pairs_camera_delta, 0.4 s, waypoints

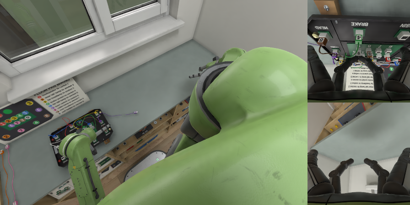R 321 -185 771, -7 -1 100, -99 12 -7, 126, tips 18 -98 131, 18 104 128, -18 21 146, -18 -22 147. L -350 168 679, -30 5 95, -81 52 -28, 126, tips 18 98 131, 18 -104 128, -18 -7 147, -18 8 147. Base. Camera 728, 0 -49 -87

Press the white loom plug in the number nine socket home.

R: position x=-1 y=-1 z=+0 rotation rx=-0.1 ry=+0.1 rz=+0.0 thumb thumb_x=+0 thumb_y=+0 thumb_z=+0 index index_x=+0 index_y=+0 index_z=+0 middle middle_x=+0 middle_y=+0 middle_z=+1 ring ring_x=+0 ring_y=+0 ring_z=+0 | L: position x=-1 y=+0 z=-1 rotation rx=-1.1 ry=+0.4 rz=-0.3 thumb thumb_x=+0 thumb_y=+0 thumb_z=+0 middle middle_x=+0 middle_y=+11 middle_z=-4 ring ring_x=+0 ring_y=-11 ring_z=-4 | base forward=+0 left=+0 turn_left=+0.0
